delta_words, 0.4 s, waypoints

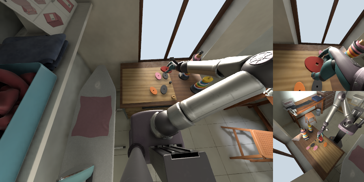R 269 627 546, -39 91 15, 35 0 94, 39, tips 15 9 124, 15 82 125, 7 45 63, -10 42 56, -22 41 51. Base. Camera 1713, 0 89 46, 100 0 0

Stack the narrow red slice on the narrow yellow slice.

R right 139 up 80 near 68 ccw 25 close 15t501519498i502482498m500500500r500500500l501500500 B500500500
